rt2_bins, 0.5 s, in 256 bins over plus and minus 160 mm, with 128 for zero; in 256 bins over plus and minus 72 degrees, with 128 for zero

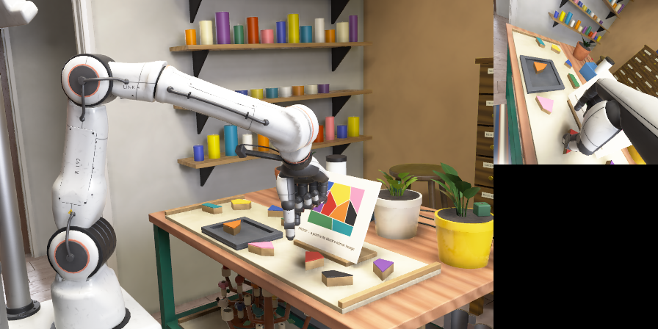R 513 -160 105, 1 5 -100, 75 66 4, 42, tips 21 23 177, 21 110 178, 9 62 105, -14 57 94, -31 56 84. Base. Camera -204 -1054 483, 54 82 -20, 83 -56 -4

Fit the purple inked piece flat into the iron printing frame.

0 145 33 131 129 127 78 177 128 128 128 128 128 128 128 128 128 128 128 128 128 128 128 128 128 128
